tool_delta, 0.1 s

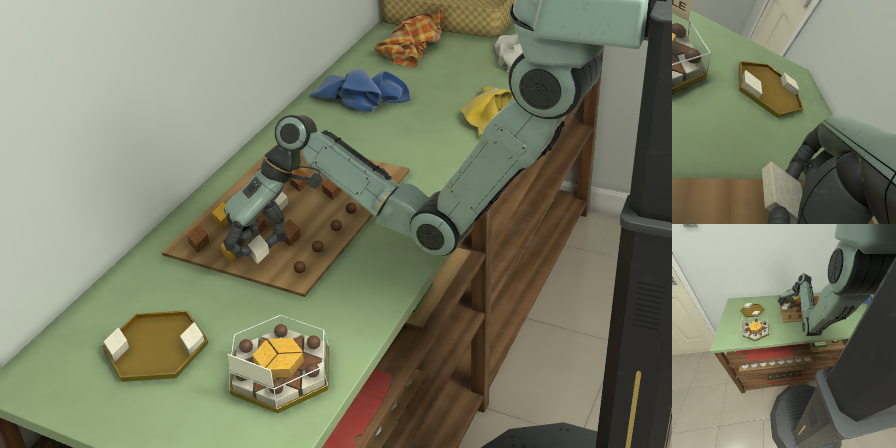R -257 1162 1547, -1 100 0, -89 0 -46, 18, tips 23 30 129, 23 81 130, 8 53 79, -13 49 71. Base. Camera 1996, -5 58 81, 100 8 0

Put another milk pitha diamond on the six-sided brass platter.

R525538492501501515485t500504499i500496499m500501497r500501497 B500500500
